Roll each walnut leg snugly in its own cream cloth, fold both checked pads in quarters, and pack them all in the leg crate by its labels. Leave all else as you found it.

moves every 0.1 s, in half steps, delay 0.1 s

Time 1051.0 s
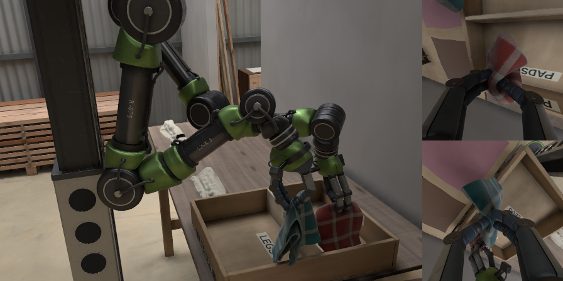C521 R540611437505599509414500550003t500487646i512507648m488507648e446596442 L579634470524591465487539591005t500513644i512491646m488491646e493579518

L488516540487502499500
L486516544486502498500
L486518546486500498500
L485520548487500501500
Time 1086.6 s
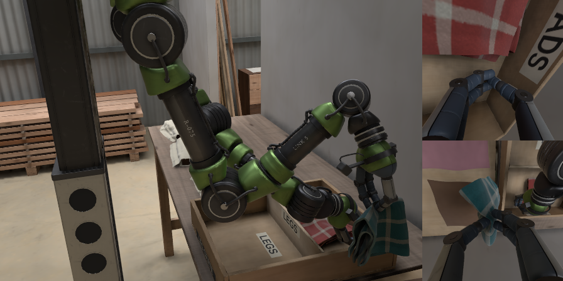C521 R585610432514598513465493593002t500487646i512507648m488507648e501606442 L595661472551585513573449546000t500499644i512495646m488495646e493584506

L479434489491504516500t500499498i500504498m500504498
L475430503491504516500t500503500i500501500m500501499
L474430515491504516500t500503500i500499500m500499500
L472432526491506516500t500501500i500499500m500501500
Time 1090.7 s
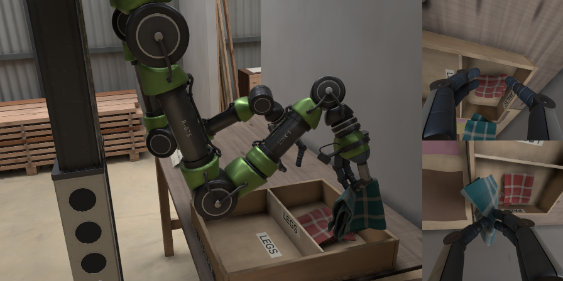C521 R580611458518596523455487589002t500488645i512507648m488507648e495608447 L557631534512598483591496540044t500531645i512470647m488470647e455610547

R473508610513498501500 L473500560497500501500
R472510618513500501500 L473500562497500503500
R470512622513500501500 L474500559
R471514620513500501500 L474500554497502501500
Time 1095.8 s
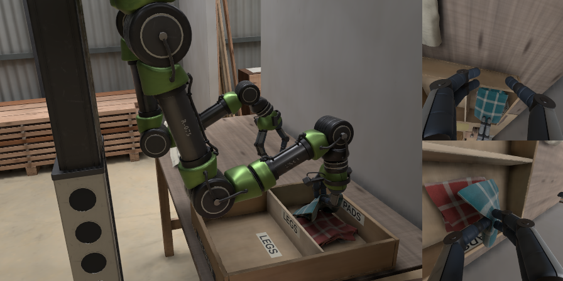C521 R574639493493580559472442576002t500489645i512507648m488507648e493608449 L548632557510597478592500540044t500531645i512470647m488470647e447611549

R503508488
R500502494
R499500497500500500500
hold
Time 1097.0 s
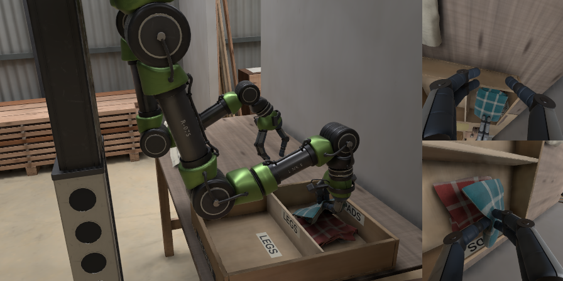C521 R575642490492579560473440575002t500489645i512507649m488507648e494608448 L548632557510597478592500540044t500531645i512470647m488470647e447611549

R508526469503500503500
R509526467503500503500
R508528469502500505500
R508528469
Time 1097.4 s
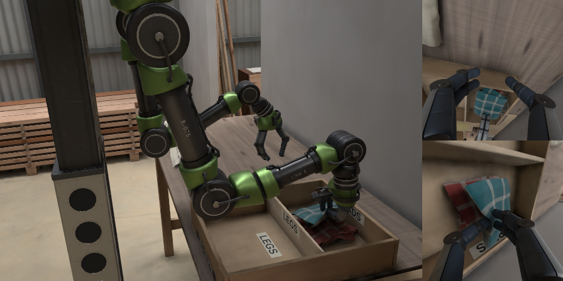C521 R577646485490578561475438574002t500489645i512507649m488507648e495608446 L548632557510597478592500540044t500531645i512470647m488470647e447611549

R508530469500500504500
R508530469501500503500
R508530471501500503500
R508528471501500503500
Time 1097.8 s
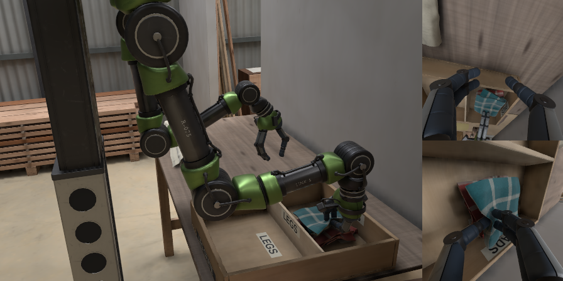C521 R578651480488577562476437574002t500489645i512507649m488507648e496608445 L548632557510597478592500540044t500531645i512470647m488470647e447611549

R505522476
R505516483502500501500
R502510490
hold
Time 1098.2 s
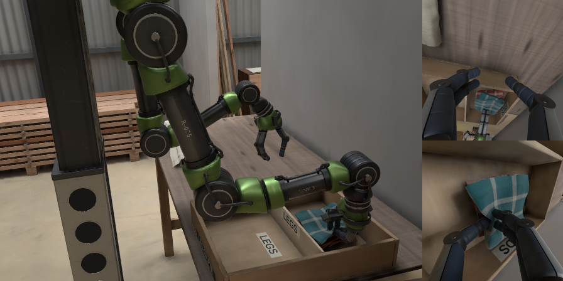C521 R580655476487577563477436573002t500489645i512507649m488507648e497608444 L548632557510597478592500540044t500531645i512470647m488470647e447611549

hold
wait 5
Rt500512495i500489494m500489494
Rt500500498i500502497m500502497
Rt500488500i500514498m500514498
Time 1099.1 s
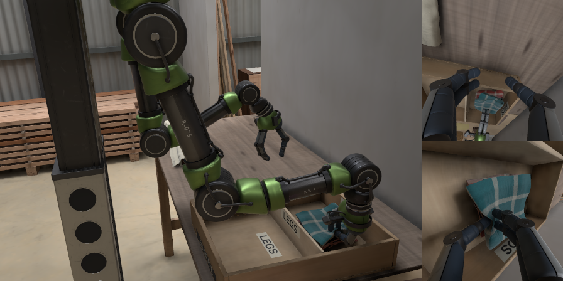C521 R580656475487577563477436573002t500489645i512508648m488508648e497607444 L548632557510597478592500540044t500531645i512470647m488470647e447611549

Rt500485501i500517498m500516499
Rt500485501i500516499m500516500
Rt500493501i500508500m500508500
Rt500498500m500502500
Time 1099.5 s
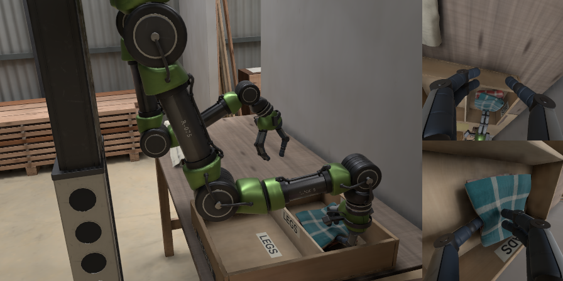C521 R580656475487577563477436573034t500474645i512524646m488524646e497607444 L548632557510597478592500540044t500531645i512470647m488470647e447611549

Rt500501500
R498500499
Ri500499500
hold
R498500499
hold
R499500497
hold
R499500497
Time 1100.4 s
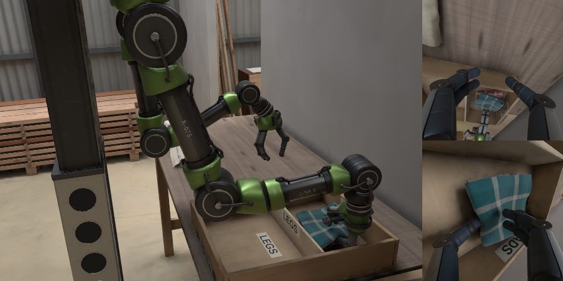C521 R580656475487577563477436573034t500474645i512525646m488525646e497607444 L548632557510597478592500540044t500531645i512470647m488470647e447611549

R498498495498500499500
R499496491494500500500
R501494487490500498500
R503490486488500497500
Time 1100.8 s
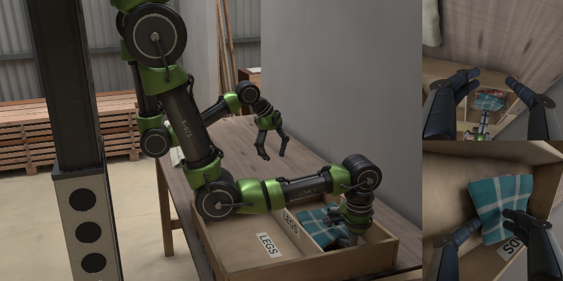C521 R580656474487578562477437574034t500474645i512525646m488525646e497607444 L548632557510597478592500540044t500531645i512470647m488470647e447611549

R502486484487500495500
R502484486487502495500
R502480486485502494500
R502474486481502492500
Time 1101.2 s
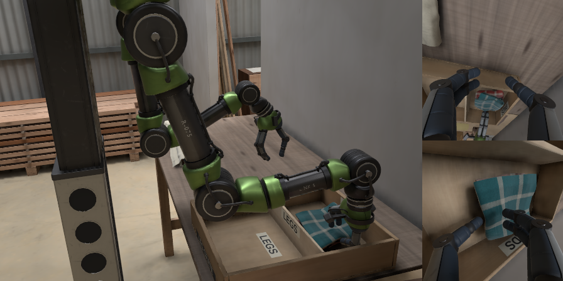C521 R581654471489582556475443579034t500474645i512525646m488525646e497607444 L548632557510597478592500540044t500531645i512470647m488470647e447611549

R501470487481500492500
R502468490483500493500
R500472494487500495500
R500478496491500496500
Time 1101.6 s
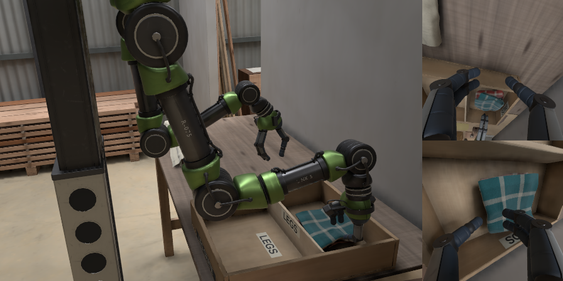C521 R582650469493588547474453584034t500474645i512525646m488525646e496608445 L548632557510597478592500540044t500531645i512470647m488470647e447611549

R500486496
hold
R498496499498500499500
hold
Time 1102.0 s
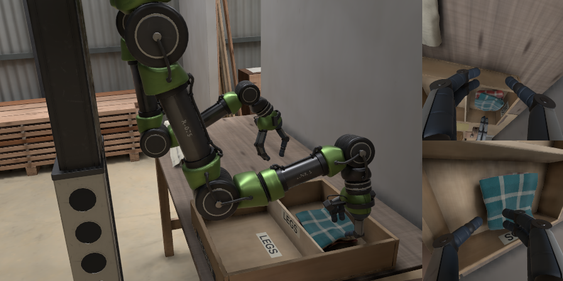C521 R582648469494589544473456586034t500474645i512525646m488525646e497608446 L548632557510597478592500540044t500531645i512470647m488470647e447611549

hold
hold
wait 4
R497494501t500494500i500506500m500506500 Lt500504500i500496500m500496500
R497488501498498499500t500491500i500509500m500509500 L496498498
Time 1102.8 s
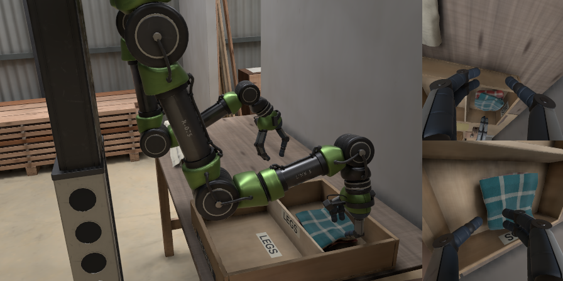C521 R582648469494590544473456586035t500473645i512525646m488525646e496608446 L548632557510597478592500540044t500531645i512470647m488470647e447611549

R497480501494494498500
R497474501493492497500t500496500 L495498496i500498500
R497468503493490497500 L493500495499502502500
R495462502491488496500 L491500494
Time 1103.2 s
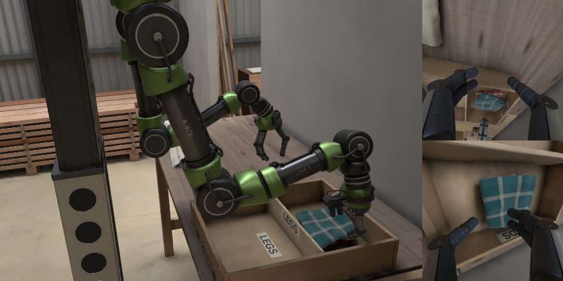C521 R582645469494591541470459586051t500465645i512533646m488533646e497607446 L548632556510597478592500540051t500535645i512467647m488466647e447611549

R493458501489486495500 L490500494
R490454503487484495500 L489500491502502501500
R488456504485482494500 L487500490
R485458505483482493500 L486500488501502503500
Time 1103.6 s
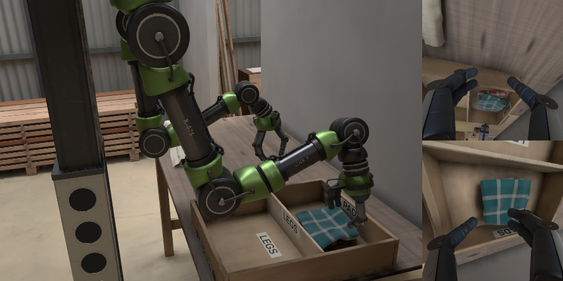C521 R581638469493594535462466586051t500465645i512534646m488534646e498607447 L546632555509597478592501539052t500535645i512466647m488466647e446611549

R483468506483480493500 L484500487
R480476507485476494500 L483502484501502503500
R474486511490468494500 L481502484503502503500
R466490514494460493500 L477502482503504503500
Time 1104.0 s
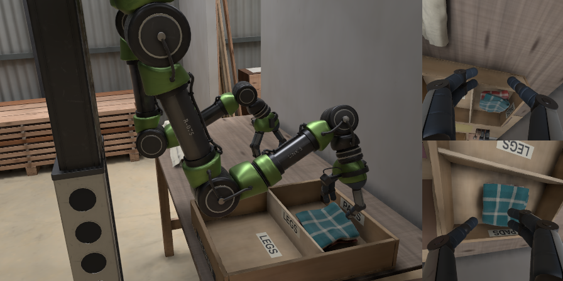C521 R578633470493597525450475583051t500465645i512534646m488534646e496607449 L544632553507597478593502538052t500535645i512466647m488466647e445611548

R456492523496454494500 L476502479503504503500
R446494528496452494500 L472502478503504503500
R439494534497450492500 L471504475503504503500
R434496536497450492500 L472504474503504503500
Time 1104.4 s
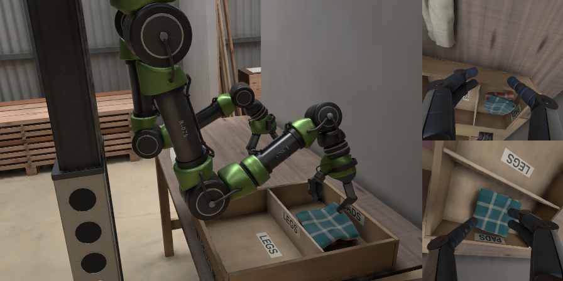C521 R571632474491598520429480568051t500465645i512534646m488534646e490609448 L540633550505598480593503536052t500535645i512466647m488466647e442611548

R431496537497450492500 L472506474505504504500
R434496536498452495500 L471504475505504504500
R438498531498454495500 L471504475503504503500
R443498529498456495500 L473504476503506503500
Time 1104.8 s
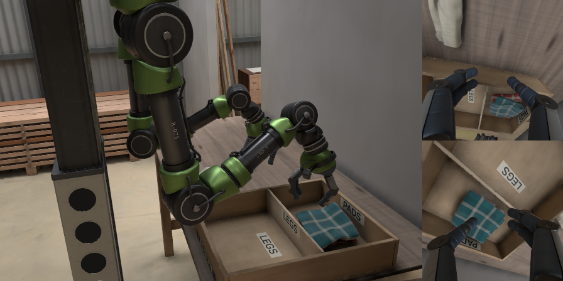C521 R560631480490598515412484545052t500465645i512534646m488534646e481611446 L535634545502598483594504534052t500535645i512466647m488466647e438611548

R446500526500458496500 L475504477503506503500
R448502522502462496500 L476504475503506503500
R451502521502464496500 L477504476503506503500
R451504519502464496500 L477504476503506503500
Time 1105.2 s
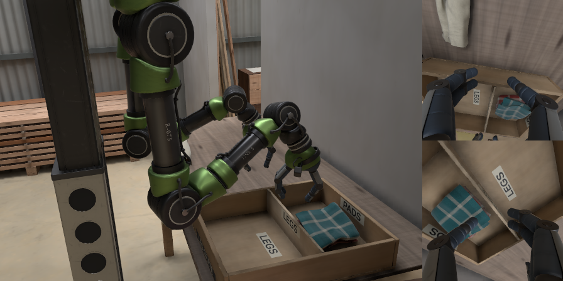C521 R551632484489599512404487523052t500465645i512534646m488534646e473611443 L531634541500599484595505531052t500535645i512466647m488466647e435611549

R453506520502464496500 L477504478
R456508519501464498500 L477502478501504503500
R458510518501466498500 L479502478501506503500
R461510517501468498500 L480502479503506503500
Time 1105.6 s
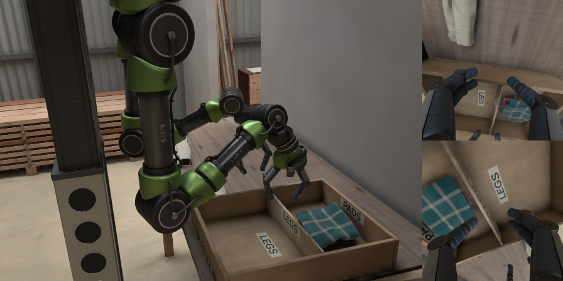C521 R544633487489599510401489502052t500465645i512534646m488534646e467611439 L528635538498599486596506528052t500535645i512466647m488466647e433611549

R464510514503470497500 L482502480
R469510511503472497500 L483502482501504503500
R473508508501478498500 L484502485501504503500
R478506506501482498500 L487502488
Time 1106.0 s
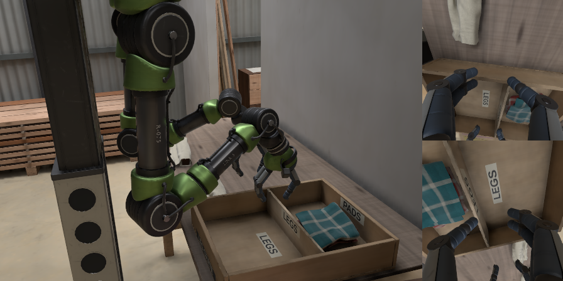C521 R538635490489599509402490485052t500465645i512534646m488534646e463610435 L525636535496599487596508525052t500535645i512466647m488466647e431610550

R483506506501486498500 L491500490
R488504504501488498500 L494500493500502500500
R490502503 L495500496
hold
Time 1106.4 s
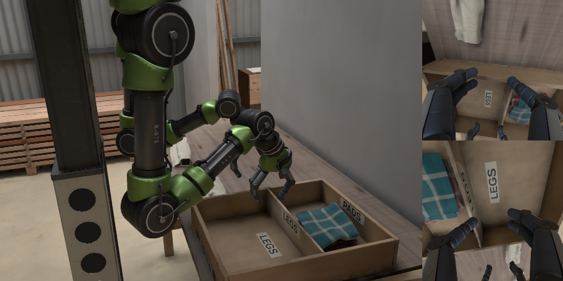C521 R536636490489599508403491477052t500465645i512534646m488534646e461610433 L524636533495599487597508524052t500535645i512466647m488466647e430610550

hold
hold
hold
B498506500
B495518500
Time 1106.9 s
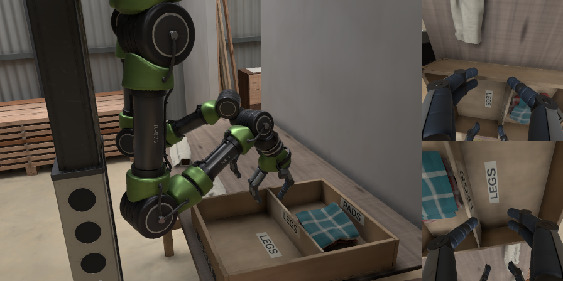C521 R535636491489599508403491476052t500465645i512534646m488534646e460610433 L524636533495599487597508524052t500535645i512466647m488466647e430610551

L497498503500500500500 B492530500
B489541500
R494496510 B486550500
B485556499
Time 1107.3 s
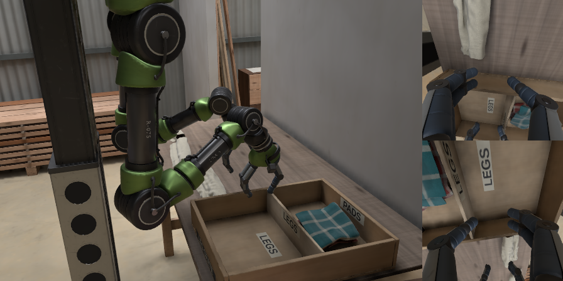C521 R528636503489599508403491476052t500465645i512534646m488534646e454610444 L516636546494599488597508524052t500535645i512466647m488466647e424610561

B484559499
B484560500
B484559500
B485554500
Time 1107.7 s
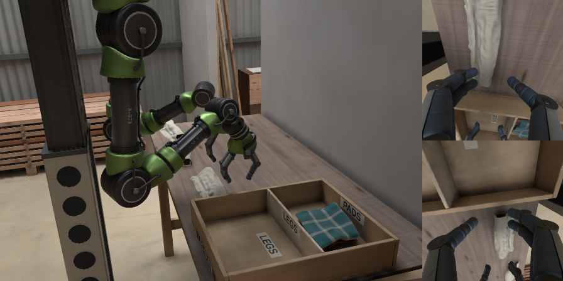C521 R514636527489599508403491476052t500465645i512534646m488534646e440610467 L502636570495599488597508524052t500535645i512466647m488466647e411610584

B487547500
B489539500
B492529499
B496516499
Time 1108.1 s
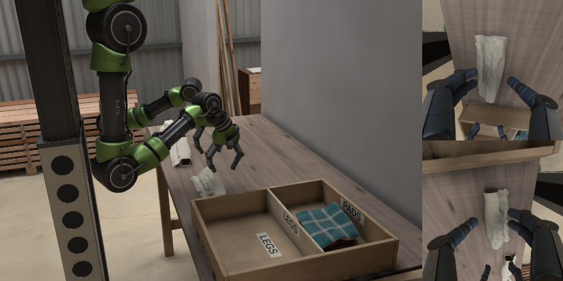C521 R503635545489599508403492476052t500465645i512534646m488534646e429610486 L491636588495599487597508524052t500535645i512466647m488466647e400610603

hold
hold
hold
hold
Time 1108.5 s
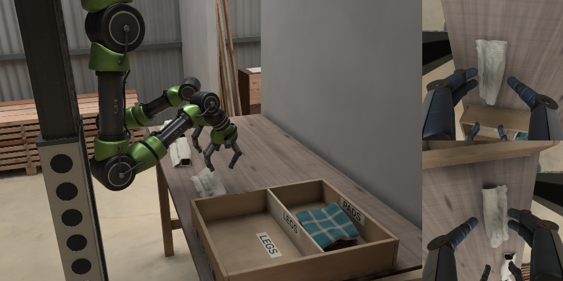C521 R503636546489599508403491477052t500465645i512534646m488534646e427610490 L491636589494599488597508523052t500535645i512466647m488466647e398610607

R496498505500500500500
hold
R497498503
hold
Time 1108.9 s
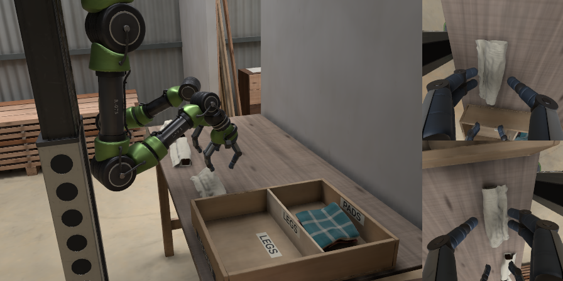C521 R502636547489599508403491477052t500465645i512534646m488534646e427610489 L491636589495599488597508523052t500535645i512466647m488466647e398610607

hold
R497502501t500497500i500503500m500503500 L499504497t500503500i500497500m500498500
R495506507t500491500i500509500m500509500 L499508497t500509500i500491500m500491500
R491512516501500498500 L499516497501500498500
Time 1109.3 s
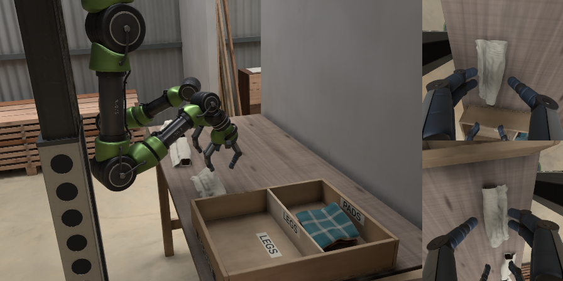C521 R502636547489599508403491477054t500464645i512535646m488535646e427610490 L491636589494599488597508523054t500536645i512465647m488465647e398610607

R491518522 L499522497501500496500t500506500
R490524526501498496500 L500528496501500496500
R489530528501498496500 L500532496501500496500
R487532527501498496500 L499534493501500496500
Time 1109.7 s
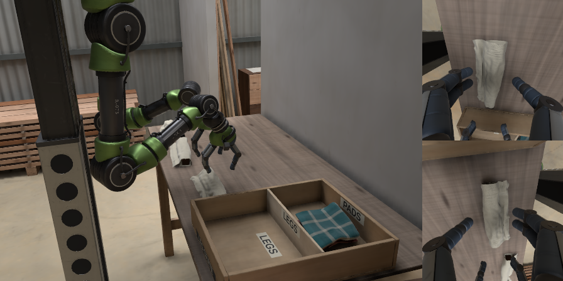C521 R501639551490599509403493476069t500457645i512542646m488542646e427610489 L491640589496599488597507524069t500544645i512458647m488458647e396610607

R487534527501500496500 L498534495501500496500
R488534525502500494500 L500536496502500494500
R490534524 L499536497
R493536519 L499536497
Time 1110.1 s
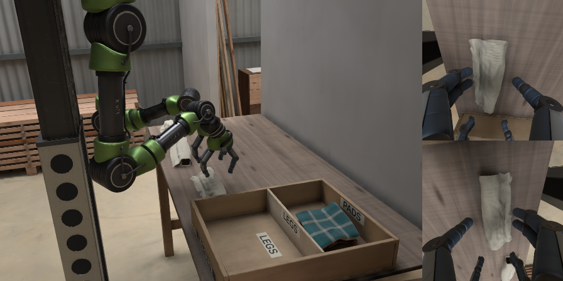C521 R500645555493599509403495476069t500456645i512542646m488542646e427610487 L492646588498599489597504524069t500544645i512458646m488457647e394610608

R493536517501498498500 L499536497
R494538515 L500536496
R495540513 L499536497
R495538513 L499532497
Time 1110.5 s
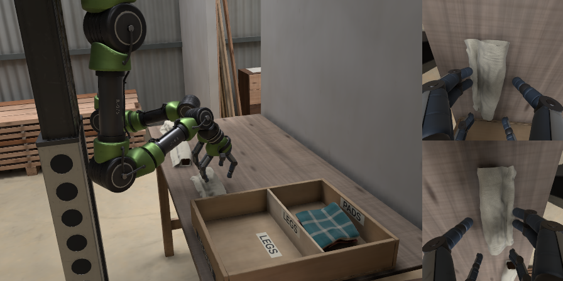C521 R499651558494599509403496475069t500456645i512542646m488542646e427610486 L492653587499599490597504524069t500544645i512458646m488457647e392609609

R494536510 L498528499
R495528507 L498522499
R499522504 L498518499
hold
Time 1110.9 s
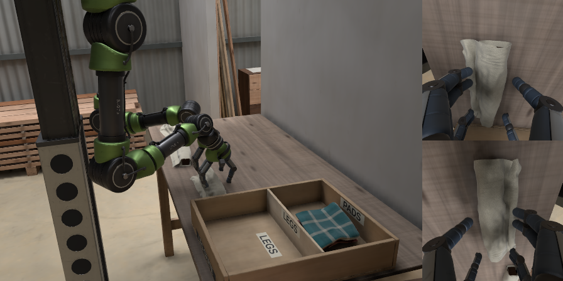C521 R498657560493599510403496475069t500456645i512542646m488542646e428610486 L492657587499599490597504524069t500544645i512458646m488457647e392609609

hold
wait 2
R498500499
R498502499 L498502499
R498504499 L500504500
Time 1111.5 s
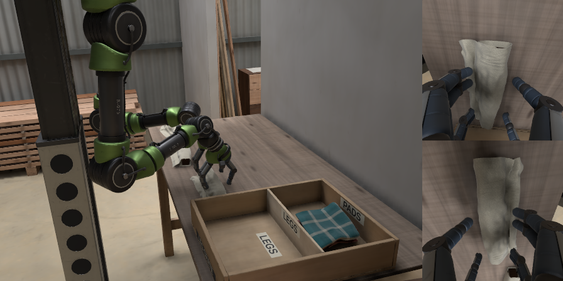C521 R498658560494599510403496475069t500456645i512542646m488542646e428610486 L492658587499599490597504524069t500544645i512458646m488457647e392609609

R498508499 L500508500
R500512500 L501512498
R500514500500502500500 L501512498
R500514500 L501514498
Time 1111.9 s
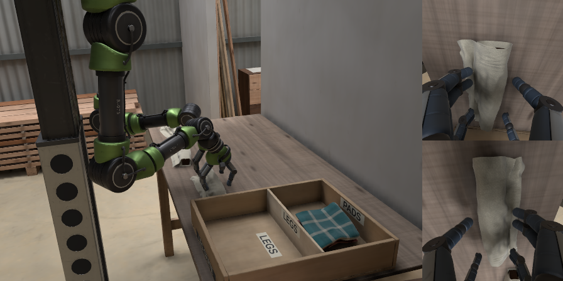C521 R498660560494599510403496475069t500456645i512542646m488542646e428610486 L492660587499599490597504524069t500544645i512458646m488457647e392609609

R500514500 L500514500
R500514500 L500514500
R500514500 L500512500
R500514500 L500512500
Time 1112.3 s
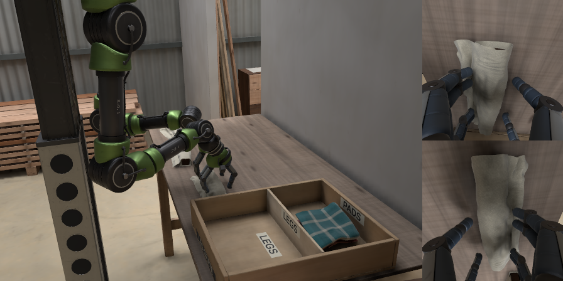C521 R499663560494599510403496476069t500456645i512542646m488542646e428610486 L492662587499599490597504524069t500544645i512458646m488457647e392609609

R500514500 L498514499
R500512500 L498514499
R498512499 L499512497
R498508499 L501508498
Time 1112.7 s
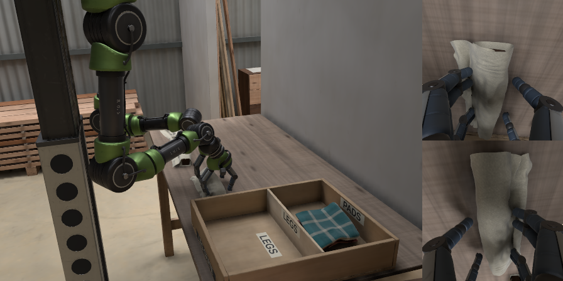C521 R499665560493599510403496476069t500456645i512542646m488542646e428610486 L492665587499599490597504524069t500544645i512458646m488457647e392609609

R498506499
L500502500
hold
hold
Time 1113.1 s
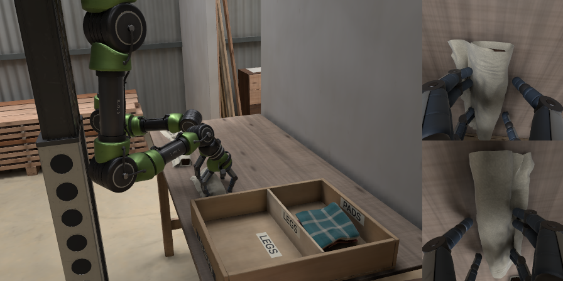C521 R499666560494599510403496476069t500456645i512542646m488542646e428610486 L493666587499599490597504524069t500544645i512458646m488457647e392609609

hold
Rt500505500i500495500m500495500 Lt500495500i500505500m500505500
hold
Rt500505500i500495500m500495500 Lt500495500i500505500
Rt500505500i500495500m500495500 Lt500495500i500505500m500505500
Rt500505500i500495500m500495500 Lt500495500i500505500m500505500
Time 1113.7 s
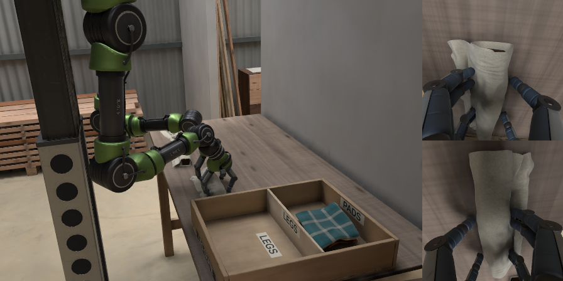C521 R499666560494599510403496476060t500461645i512538646m488538646e428610486 L493666587499599490597504524061t500539645i512462647m488462647e392609609

Rt500505500i500495500m500495500 Lt500495500i500505500m500505500
Rt500505500i500495500m500495500 Lt500495500i500505500m500505500
Rt500505500i500495500m500495500 Lt500495500i500505500m500506500
Rt500505500i500495500m500495500 Lt500495500i500505500m500506500
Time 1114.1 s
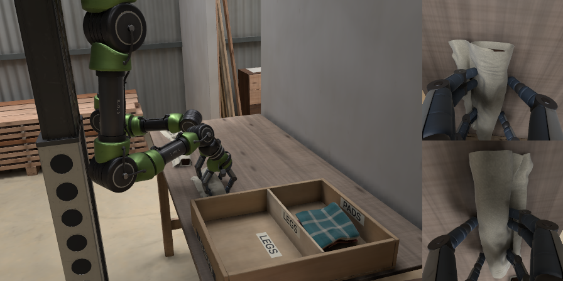C521 R499666560494599510403496476049t500467646i512533646m488533647e428610486 L493666587499599490597504524049t500534646i512467647m488467647e392609609

Rt500505500i500495500m500495500 Lt500495500i500505500m500506500
Rt500505500i500495500m500495500 Lt500495500i500505500m500506500
Rt500505500i500495500m500495500 Lt500495500i500505500m500506500
Rt500505500i500495500m500495500 Lt500495500i500505500m500506500
